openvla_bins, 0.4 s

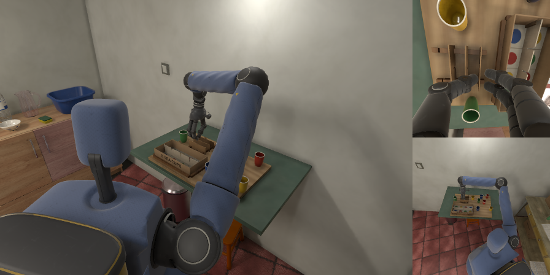R -54 -11 1394, -7 90 44, -64 30 -71, 12, tips 0 -18 176, 15 17 178, -15 16 178. Camera 803, 2 -87 -49

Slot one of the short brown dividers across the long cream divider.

128 157 143 128 128 128 20 128 128 128 128 128 128 128 128 128
